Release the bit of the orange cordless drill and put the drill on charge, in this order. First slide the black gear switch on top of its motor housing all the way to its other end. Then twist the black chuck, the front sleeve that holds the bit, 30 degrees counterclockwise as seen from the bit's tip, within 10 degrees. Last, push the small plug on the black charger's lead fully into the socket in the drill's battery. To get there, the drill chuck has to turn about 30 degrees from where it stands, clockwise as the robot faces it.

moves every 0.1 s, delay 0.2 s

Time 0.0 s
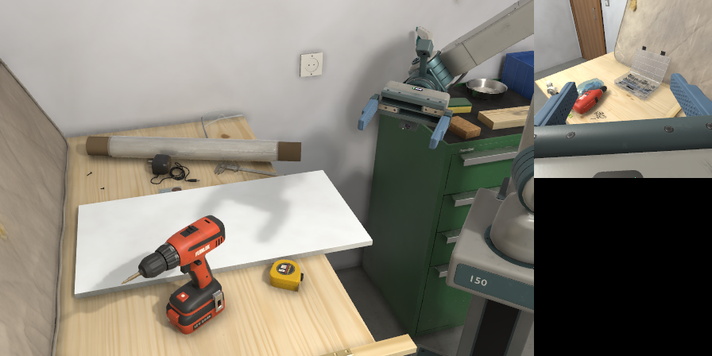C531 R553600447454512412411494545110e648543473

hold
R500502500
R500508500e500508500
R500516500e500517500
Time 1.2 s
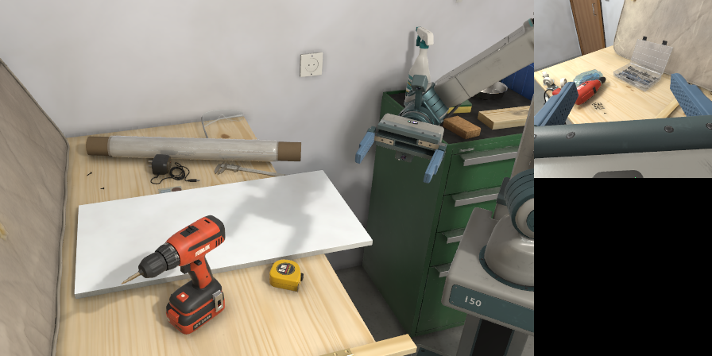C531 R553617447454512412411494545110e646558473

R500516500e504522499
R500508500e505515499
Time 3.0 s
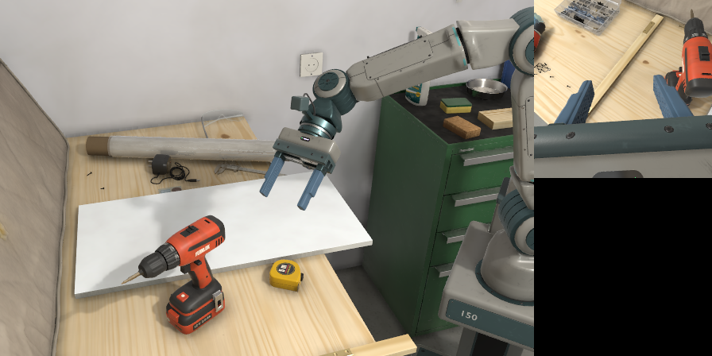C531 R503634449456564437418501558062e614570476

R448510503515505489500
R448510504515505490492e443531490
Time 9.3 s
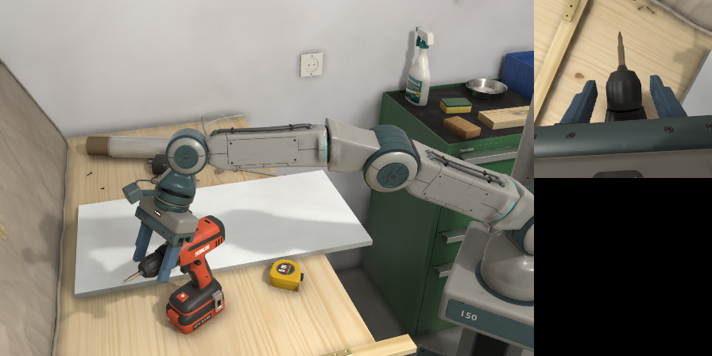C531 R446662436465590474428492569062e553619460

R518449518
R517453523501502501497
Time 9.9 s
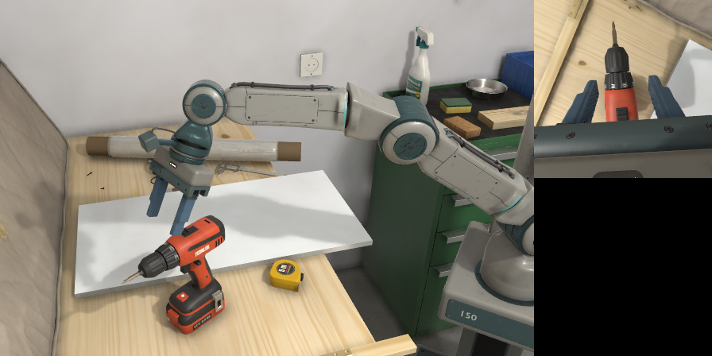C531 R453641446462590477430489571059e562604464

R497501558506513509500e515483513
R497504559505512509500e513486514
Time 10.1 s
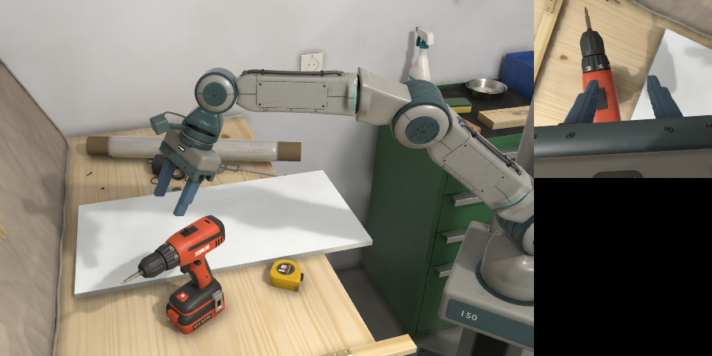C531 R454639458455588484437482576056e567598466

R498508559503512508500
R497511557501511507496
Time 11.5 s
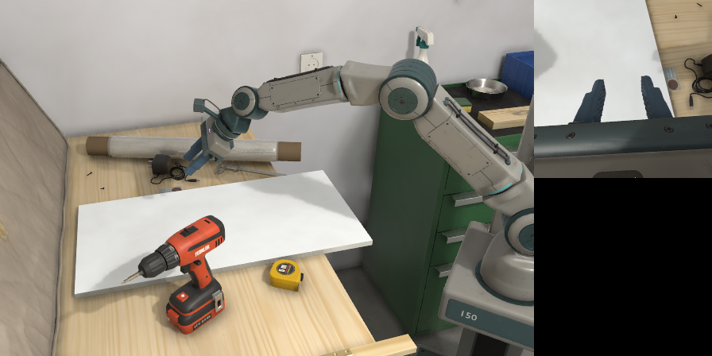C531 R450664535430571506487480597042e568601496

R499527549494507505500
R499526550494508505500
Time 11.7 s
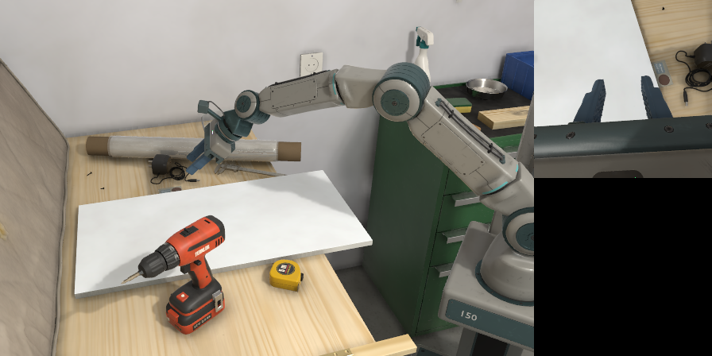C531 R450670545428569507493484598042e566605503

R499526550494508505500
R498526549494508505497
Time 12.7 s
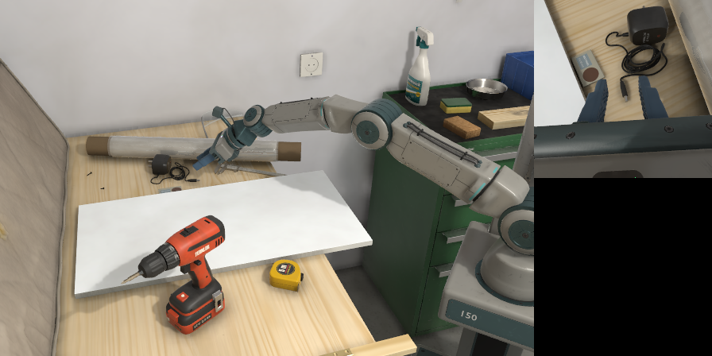C531 R448691584422562511514500599036e563634527

R481534500501498502500
R483538500
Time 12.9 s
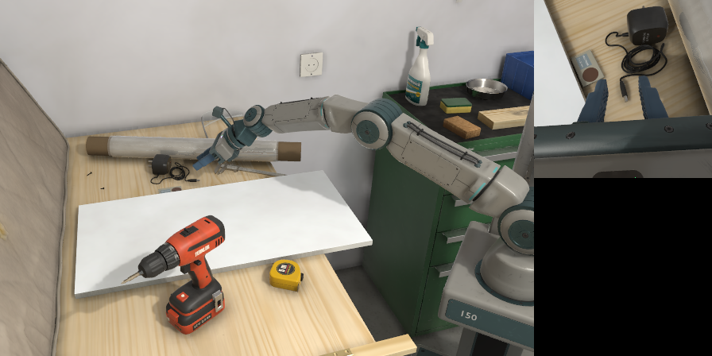C531 R448691584422562511514500599027e562634527

R491527500
R498511500
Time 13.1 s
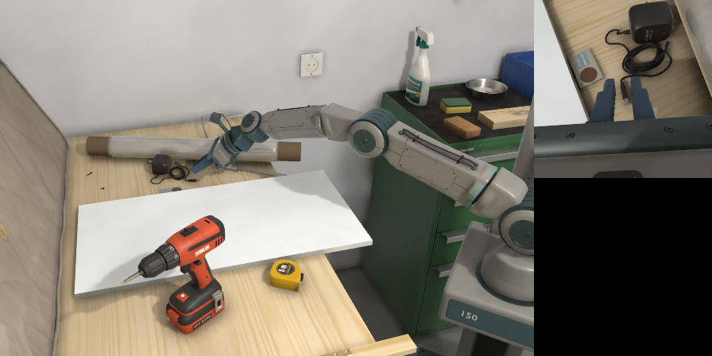C531 R444697584421561510513500599018e560643528

hold
hold
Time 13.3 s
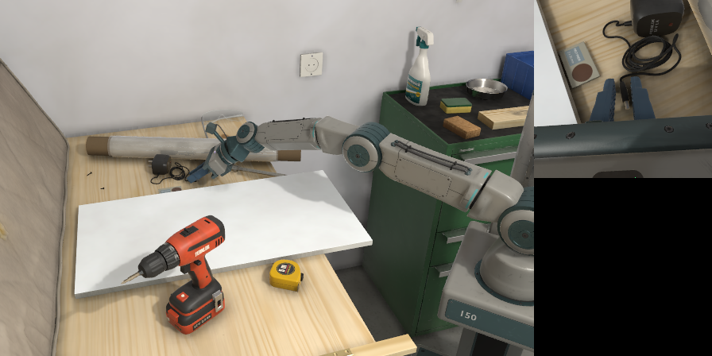C531 R442704584421560510512499599018e559651528

R500502500500500500482
hold
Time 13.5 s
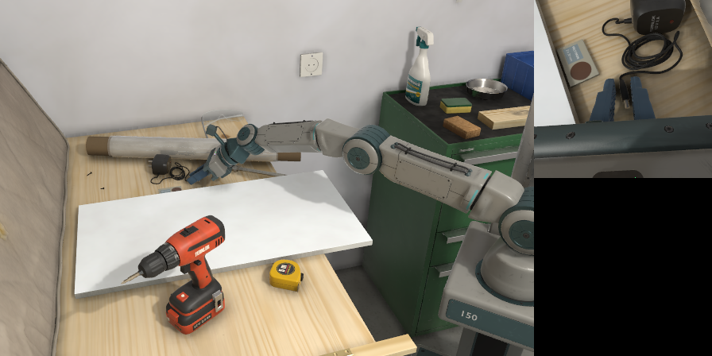C531 R442704584421560510512499599018e559651528

hold
hold
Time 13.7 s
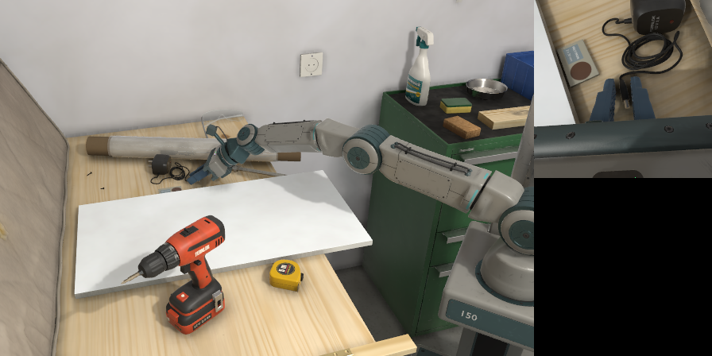C531 R442704584420560510512500599016e559651528

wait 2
R506480499
R514461497500499499500
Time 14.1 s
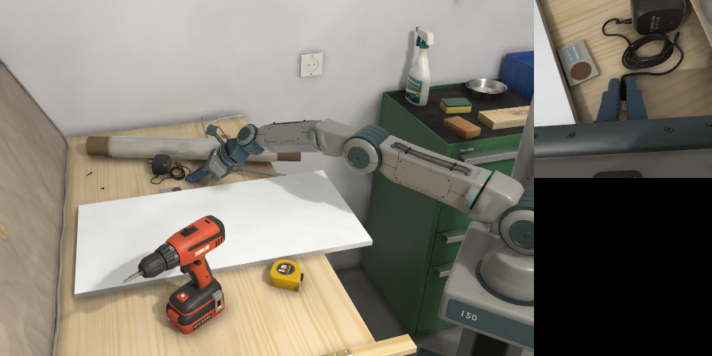C531 R442704584420560510512499599008e559651528

R526456486500496500500e525432504
R537473474499492500500e536433509
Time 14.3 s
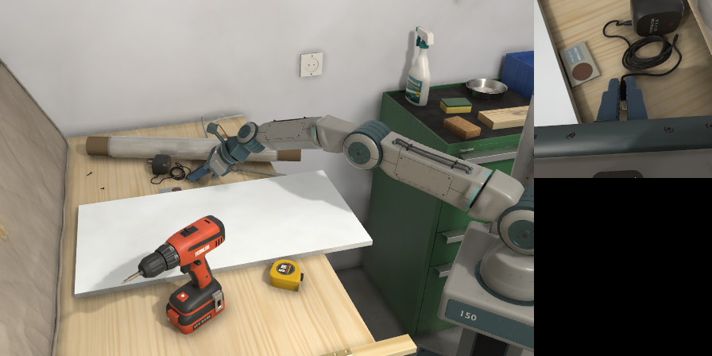C531 R443699584420560510512499599008e559648528

R541487465499489500500
R543495461499487499500
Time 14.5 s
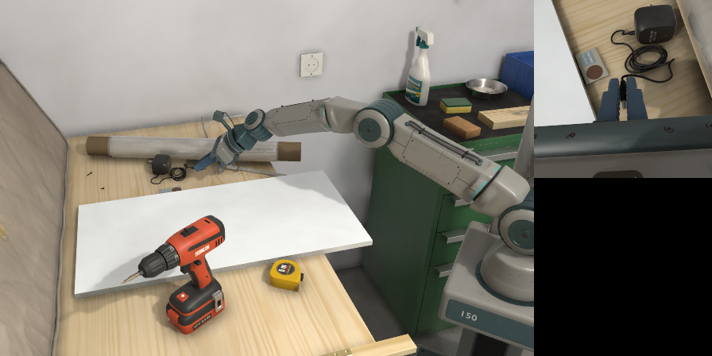C531 R452691579420560506507499600008e568627530

R543500459499487499500
R543502460499487500500
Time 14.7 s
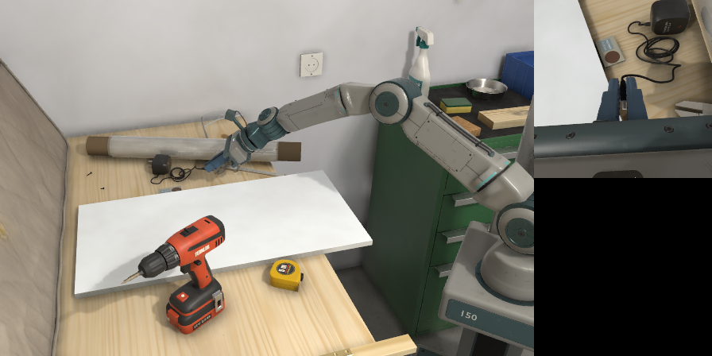C531 R458689573420560502501499600008e572622531

R538512466500489500500
R529524473500491500500
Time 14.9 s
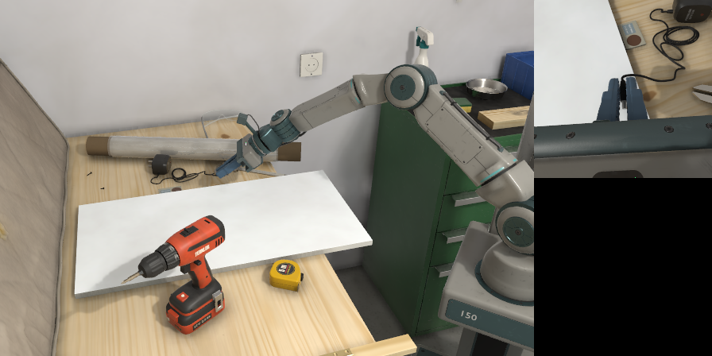C531 R467690565420560494493500600008e580614533

R516528485
R506522494499498500512
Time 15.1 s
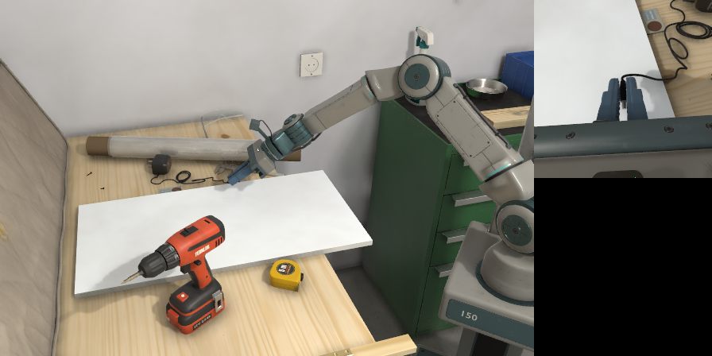C531 R475692559421560489485499599008e588610536

R501512499
hold
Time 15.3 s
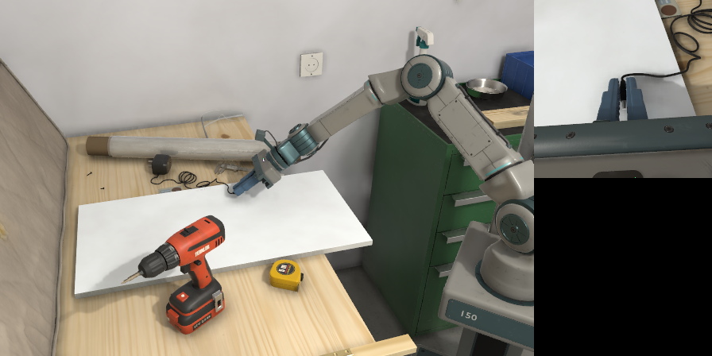C531 R477698556421560487483499599008e591612540

hold
R501498500500500499500
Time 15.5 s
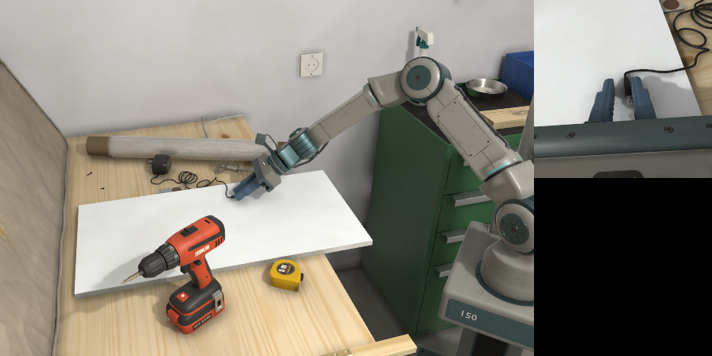C531 R477700556421560486482500598020e591614541

R507490502501500496500
R511482503501501492503
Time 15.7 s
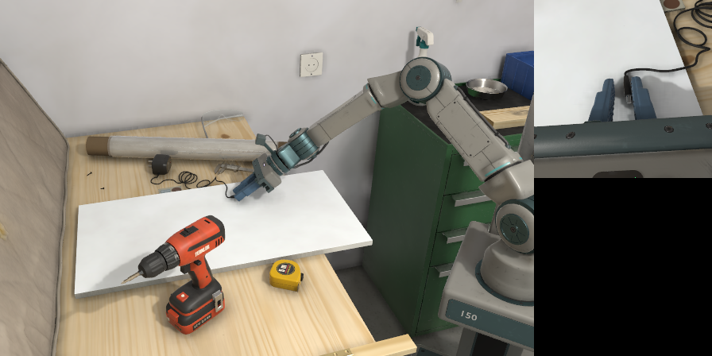C531 R477700556422560486482500598020e590613541

R508483503502501487500
R501491502502501483500
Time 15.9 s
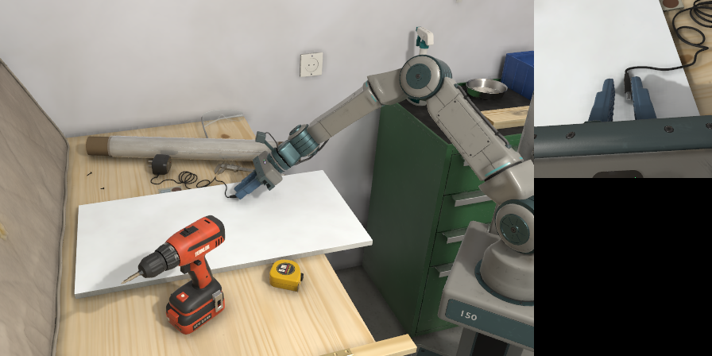C531 R479698557423563487483500598020e590611539

R496496502503501482500
R496496502503502482503
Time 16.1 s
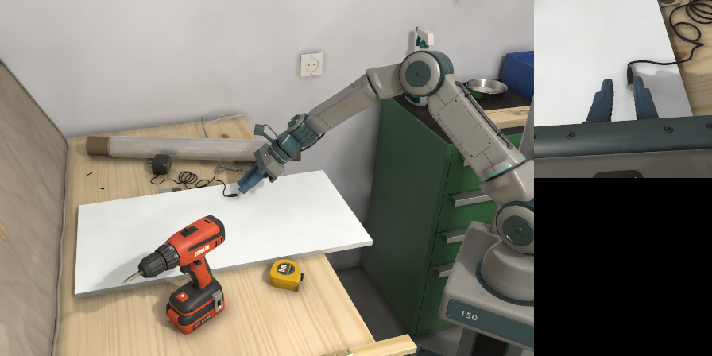C531 R480694557430570488483500599023e587606532

R496496502503502482500
R495497501503501482500
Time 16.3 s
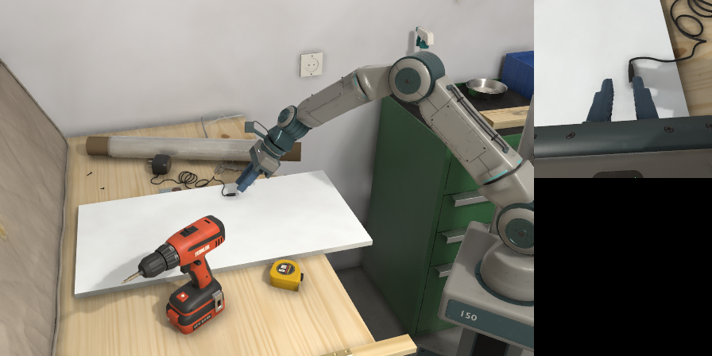C531 R479694557439579490484500599026e580604523

R495496501503501482500
R496496501503501482503
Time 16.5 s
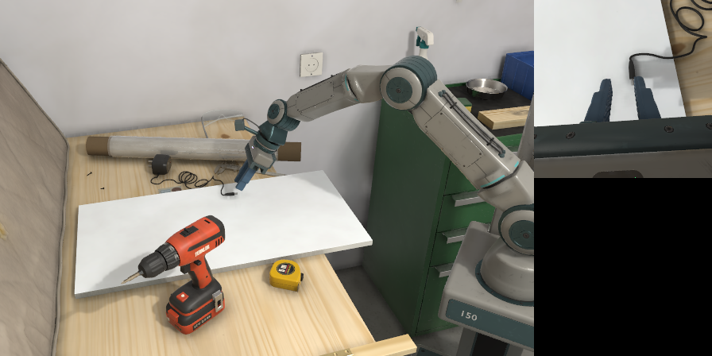C531 R479693558449586492486501599026e574605517

R496495502503502482500
R496496502503502482500
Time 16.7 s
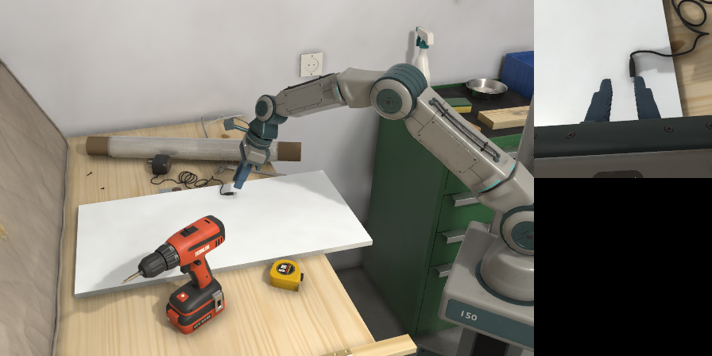C531 R478692558461592494486500599029e569609513

R496495501502501482500
R496496501502501483500
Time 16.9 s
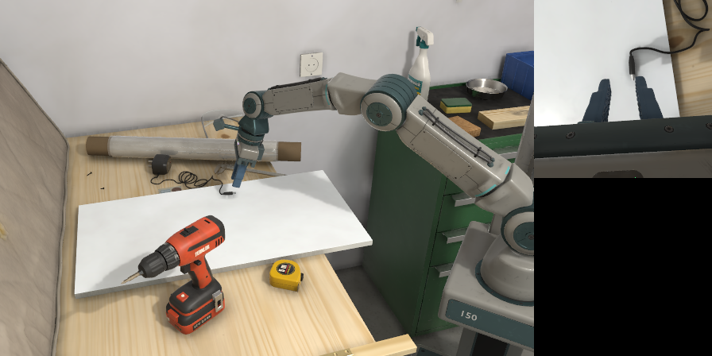C531 R477691558473596497488500599029e564614511

R498498500502501489500
R500500500501500496500
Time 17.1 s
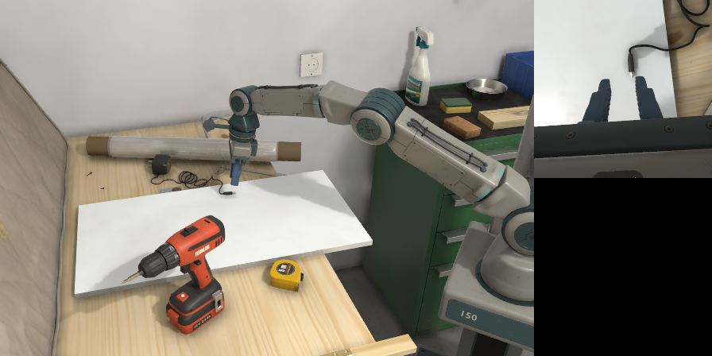C531 R476689559488599499489500599029e557627512

hold
hold
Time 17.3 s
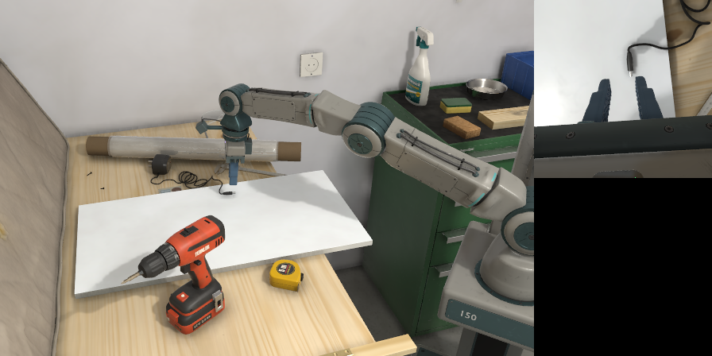C531 R476690558492600500489499599029e555630512

R499500500
hold
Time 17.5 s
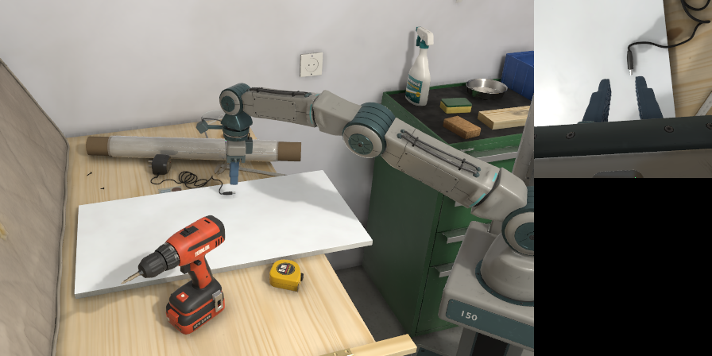C531 R476689559492600500489499599029e555631512

R494508502502500501489
R483524507505499502500
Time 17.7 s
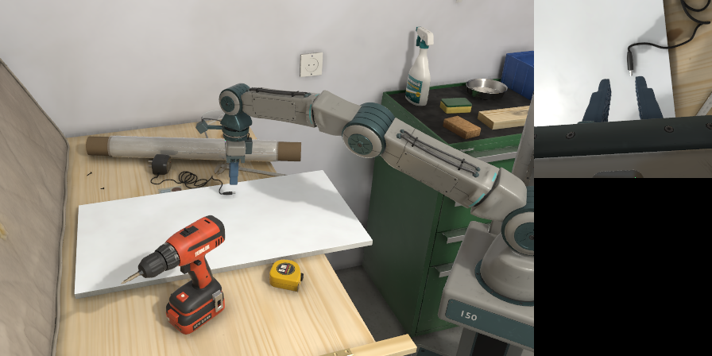C531 R476689559491600500489499599029e555631512

R480534507506499502500
R486531504
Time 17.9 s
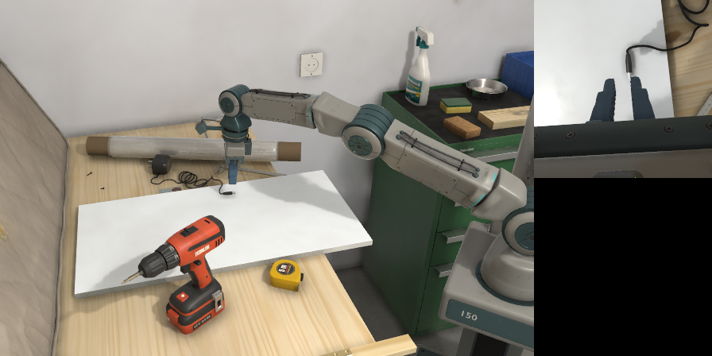C531 R474691559490600501489497599018e555632512

R494518501
hold
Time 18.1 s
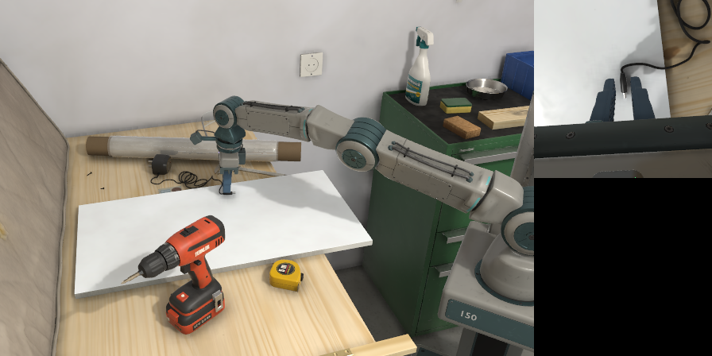C531 R470699561490599505488494599018e553640514

hold
hold
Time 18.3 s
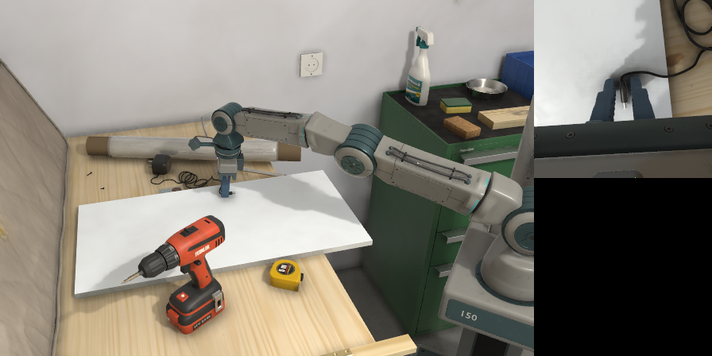C531 R469702561489599506488493599018e552644514

R500500500501500500482
hold
hold
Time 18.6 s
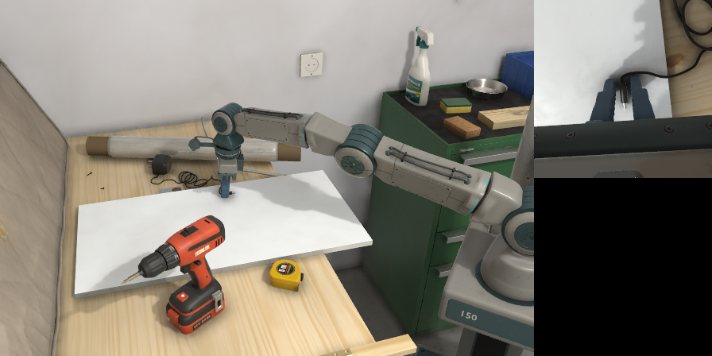C531 R469702561489599506488493599018e552644514

hold
hold
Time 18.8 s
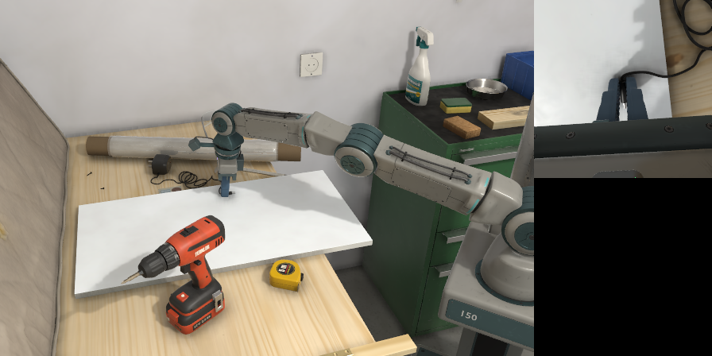C531 R469702561489599506488492599008e552644514

hold
R502478498
R503456495500499501500
R501445484501498502500
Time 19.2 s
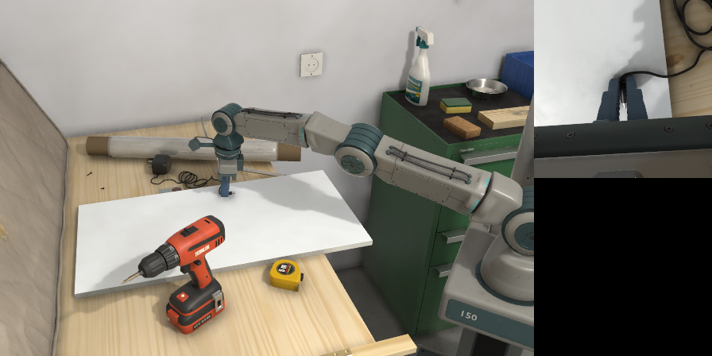C531 R469702561489599506488492599008e552644514

R496453472502497503500
R490463461503495505500
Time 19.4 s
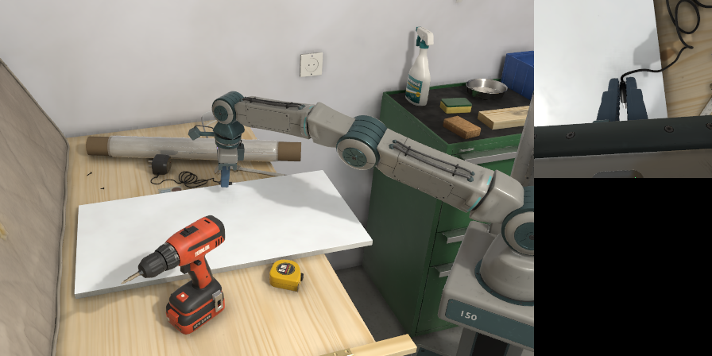C531 R470691559488599507488492599008e553639513

R488469455504494506500
R487473452504493506500
